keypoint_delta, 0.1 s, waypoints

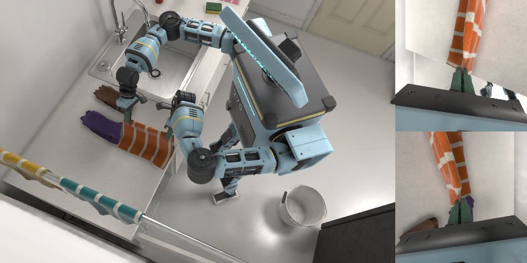R -226 1149 593, -6 87 -50, -34 -49 -80, 3. L -45 1155 523, -32 87 -38, 34 48 81, 3. Base. Camera 2173, 7 90 43, 100 -7 0

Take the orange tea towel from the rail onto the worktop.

R510529527501502503504507510 L513528526500505512497502504 B499500500
